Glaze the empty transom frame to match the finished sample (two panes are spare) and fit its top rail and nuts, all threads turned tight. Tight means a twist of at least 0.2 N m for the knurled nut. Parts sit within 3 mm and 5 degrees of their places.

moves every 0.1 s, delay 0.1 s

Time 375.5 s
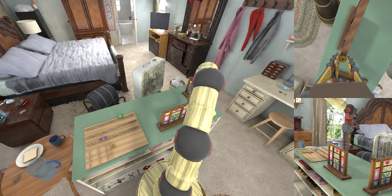C543 R599672425500600500430500571024e559560337

R501501499500553499500
R501501499500555499500
R501501499500555500500
R501501499500555500500
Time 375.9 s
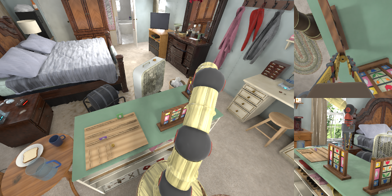C543 R599672425501600500498500600024e559560337

R501500499500556500500
R501500499500556500500
R501500499500555500500
R501500499500555500500
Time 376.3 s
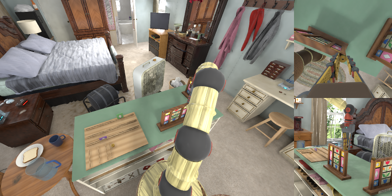C543 R599672425500600500571500570024e559560337

R501500499500556500500
R501500499500556500500
R500500499500555500500
R500500499500555500500
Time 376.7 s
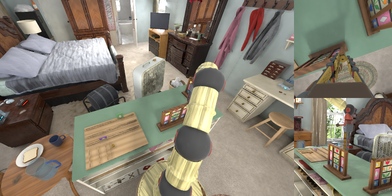C543 R599672425500600500600500497024e560560337

R500500499501556500500
R500500499501556500500
R500500499500556500500
R501500499500555500500
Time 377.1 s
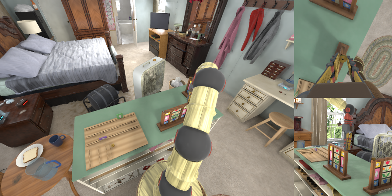C543 R599672425500600500567500426024e559560337

R501500499500555500500
R501500499500556499500
R501500499500556499500
R501500500500556499500
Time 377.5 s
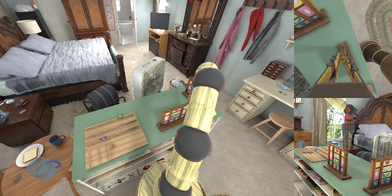C543 R599672425500600500493500400024e559560337

R501500500500555500500
R501500500501555500500
R501500500501556500500
R501500500500556499500
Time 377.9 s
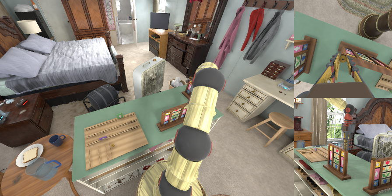C543 R599672425500600500423500436024e560560337

R501500500500555499500
R501500500500552500500
R501500499501533500500
R501500499501513499500
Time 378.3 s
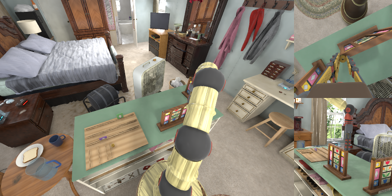C543 R599672425500600500400500506024e559560337

hold
hold
R501500499500500500510
hold
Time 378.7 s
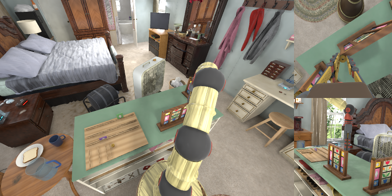C543 R599672425500600500401500511024e559560337

hold
hold
hold
hold
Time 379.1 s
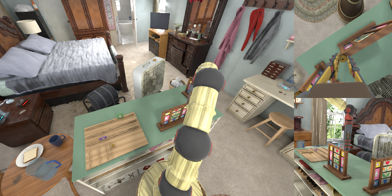C543 R599672425500600500401500511030e559560337

R499497498501496499500
R499496497501478499500
R499497498500458500500
R500498498500447500500
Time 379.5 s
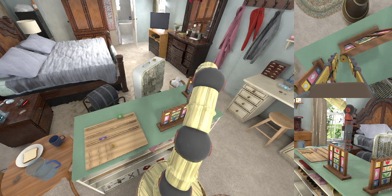C543 R599672424501600501401501489034e559559336

R500499499500445500500
R500498498500445500500
R500497498500445500500
R500497498500445500500
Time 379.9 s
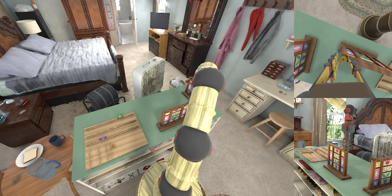C543 R599672424501600500439501421034e559560336

R500498498500445500500
R500498499500445500500
R500498499501445500500
R500498498501445500500
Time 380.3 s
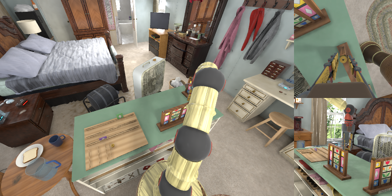C543 R599672425501600500515500401034e559560336

R500498498500446500500
R500498498500446500500
R500498499500445500500
R500498498500445500500
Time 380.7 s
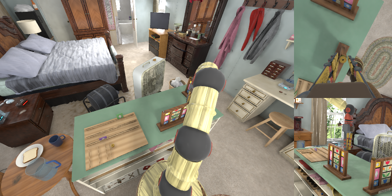C543 R599672424500600500582500442034e559560336

R500498498500445499500
R500498498501445499500
R499498498501445500500
R500497498500445500500
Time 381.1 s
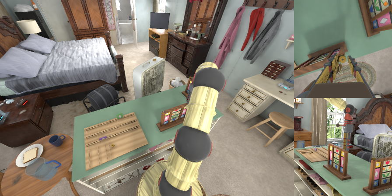C543 R599672424501600501598499520034e559560336

R500498499500445500500
R500498499500446500500
R500498498500446500500
R500497498501445500500
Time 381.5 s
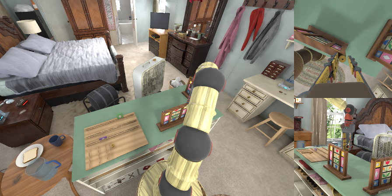C543 R599672424500600500554500584034e559560336

R499498498501445500500
R500498498500445499500
R500498499500445499500
R500498499500445500500
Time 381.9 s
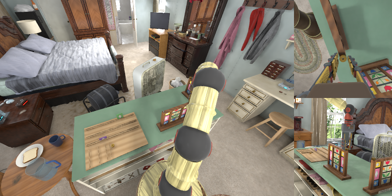C543 R599672424501600500476500597034e559560336

R500498498500449500500
R500498498501468500500
R499498498501488500500
hold
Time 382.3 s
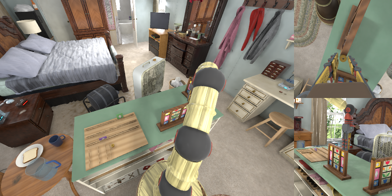C543 R599672424501600500426500567034e559560336

hold
R500498499500500500466
hold
R500498498
hold
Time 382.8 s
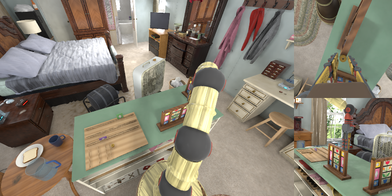C543 R599672424501600500425500567034e559560336

hold
hold
hold
hold
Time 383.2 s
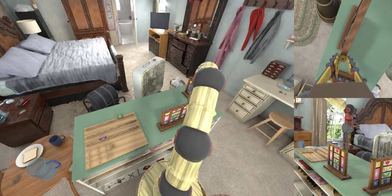C543 R599672424501600500426500567025e559559335

R501498498500504500500
R501498498500523500500
R501498498500543500500
R501498498500553500500
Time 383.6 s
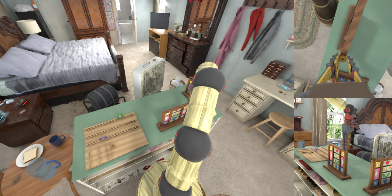C543 R599672424501600501435500576024e559559336

R501498498500555500500
R501498498500555500500
R501498498500556500500
R501498498500556500500
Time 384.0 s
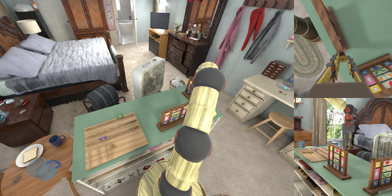C543 R599672424501600501508499600024e559559335

R501498498500556500500
R501498499500555501500
R501498499500555501500
R501498499500556500500
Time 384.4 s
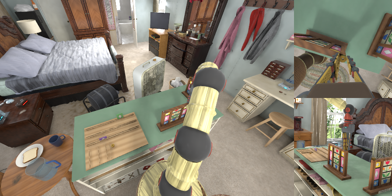C543 R599672424501600501578499563024e559559336

R500498499500556500500
R501498499500556500500
R501498499500556500500
R501498499500555500500
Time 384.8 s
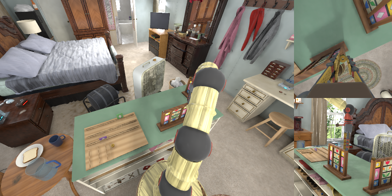C543 R599672424501600500599499487024e559559336

R501498499500555500500
R501498500500556500500
R501498500501556500500
R501498499501556499500
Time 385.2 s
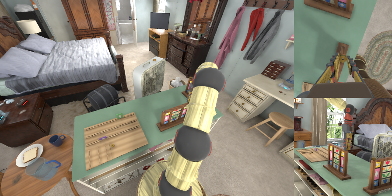C543 R599672424500600500559500419024e559560336

R501498500500556499500
R501498500500555500500
R502498499500555500500
R502498499500556499500
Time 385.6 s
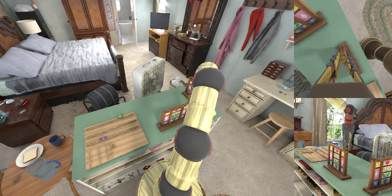C543 R599672424500600500483500402024e559560337

R502498499500556499500
R502498499500556499500
R502498499500556499500
R502498499500555499500
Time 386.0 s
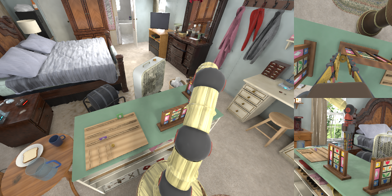C543 R599672424500600500416500445024e560560336

R502498499500551499500
R502498499500533499500
R502498499500513499500
hold
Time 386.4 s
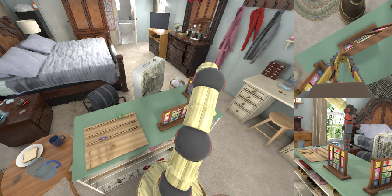C543 R599672424500600500400500509024e560560336

hold
R502498499501501499510
hold
R502498499500500499500
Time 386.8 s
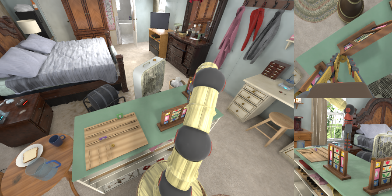C543 R599672424500600500401500512024e560560336

hold
hold
R500498498
R499498498500496500500
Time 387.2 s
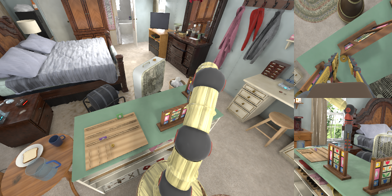C543 R599672424501600500401501512034e559560336

R498497498501478500500
R499498498501458500500
R500498498500447500500
R501498499500445500500
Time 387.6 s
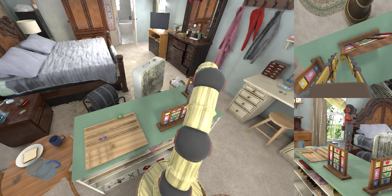C543 R599672424501600501402501480034e559559336

R500498499500445500500
R500498498500445500500
R499498498500445500500
R500498498501445500500
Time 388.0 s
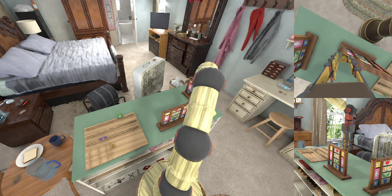C543 R599672424501600500447500415034e559560336

R500498498501445500500
R500498498500445500500
R500498499500446500500
R500498499500446500500
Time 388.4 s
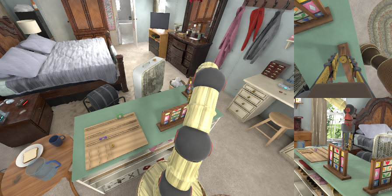C543 R599672424500600500525500403034e559560336

R500498498500445499500
R499498498501445499500
R499498498501445500500
R500498498500445500500
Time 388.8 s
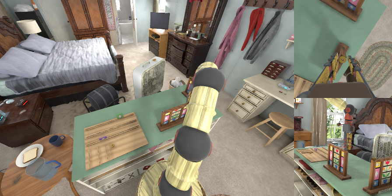C543 R599672424501600500587499451034e559559336

R501498499500445500500
R500498499500445500500
R500498498500446500500
R499498498500446500500
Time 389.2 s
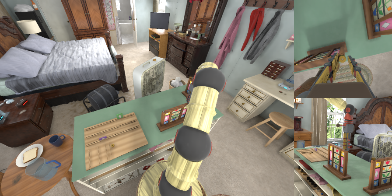C543 R599672424500600500596500529034e559560336

R499498498501445500500
R500498498501445500500
R500498498500445499500
R500498499500445499500
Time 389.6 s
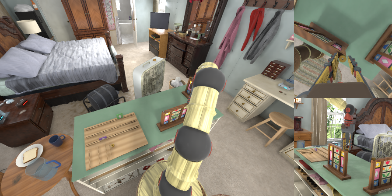C543 R599672424500600500545500589034e559560336

R499499499501445500500
R500499498501445500500
R500498498500445500500
R500497498500449500500
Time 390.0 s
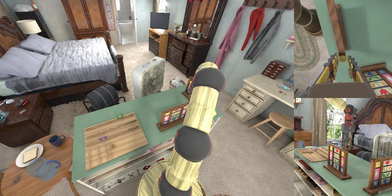C543 R599672424501600500467500594034e559560336

R500498499500468500500
hold
hold
R499498498501500500500
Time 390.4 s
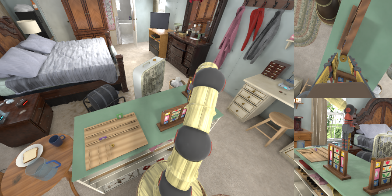C543 R599672424501600500426501568034e559560336

hold
R500498498500500500500
hold
R500498499
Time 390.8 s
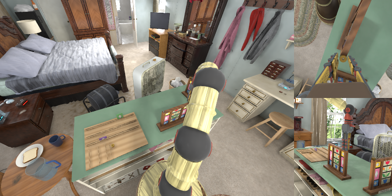C543 R599672424501600500426500567034e559559336

R500498498500500500466
hold
hold
hold
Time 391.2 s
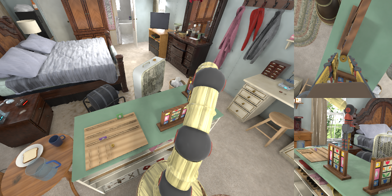C543 R599672424501600500426500567033e559560336

hold
R500498498
R500498498500504500500
R500498498500523500500
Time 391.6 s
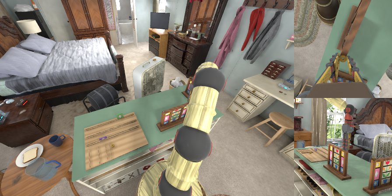C543 R599672424500600500426500567025e559560336

R500498498500543500500
R500498498500552500500
R500498498500554500500
R500498498500555500500
